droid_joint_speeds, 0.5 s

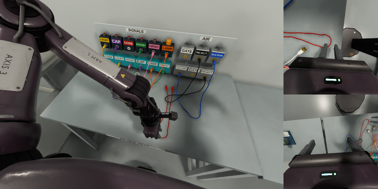R joints 11 146 6 111 -84 58 111, 344 -384 381, 0 0 -100, 0 100 0, 110. L joints 112 23 -125 126 -37 -1 -83, 331 -11 54, 0 -34 -94, -100 1 0, 23. Torso joints 739. Base. Head 14 52. Camera 127 17 583, 60 15 -79, 24 -97 0

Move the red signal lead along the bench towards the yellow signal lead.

[0.00, 0.00, 0.00, 0.00, 0.00, 0.00, 0.00, 0.00, -0.17, -0.16, -0.08, -0.16, 0.10, -0.12, -0.05, 0.80, -0.001, 0.000, 0.000, 0.000, 0.00, 0.00]
